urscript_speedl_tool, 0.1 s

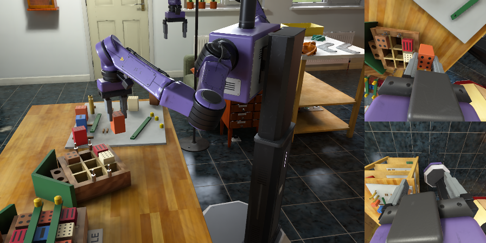R -36 318 1753, 0 100 0, 94 0 35, 94. L -209 428 967, 0 100 1, 88 0 47, 37. Base. Camera 596, 0 42 91, 100 0 0

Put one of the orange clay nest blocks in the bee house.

speedl(in_tool([0.000, 0.000, 0.000, 0.00, 0.00, 0.00]), a=5) # right
rq_move(0) # right
speedl(in_tool([-0.196, -0.105, 0.001, 0.00, -0.01, -0.09]), a=5) # left
rq_move(170) # left
set_base([0.000, 0.000, 0.00])
